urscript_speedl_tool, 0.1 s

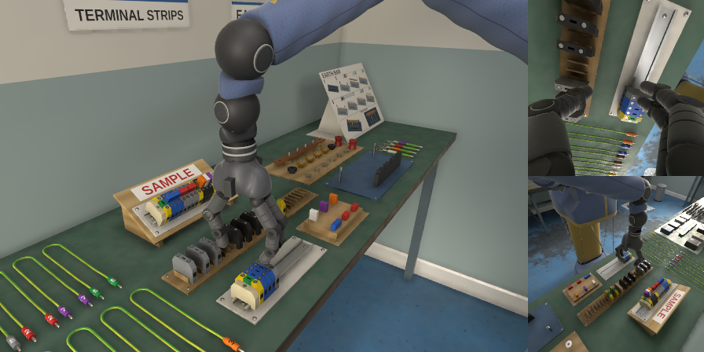R -33 407 580, 4 100 -4, 91 -5 -42, 78, tips 0 -51 176, 15 49 178, -15 49 179. Camera 473, 0 41 91, 100 -1 0

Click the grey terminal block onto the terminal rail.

speedl(in_tool([0.011, -0.111, -0.048, 0.00, 0.00, 0.00]), a=5)
rq_move(121)
set_thumb([0.000, 0.000, 0.000])
set_index([0.000, 0.000, 0.000])
set_middle([0.000, 0.000, 0.000])
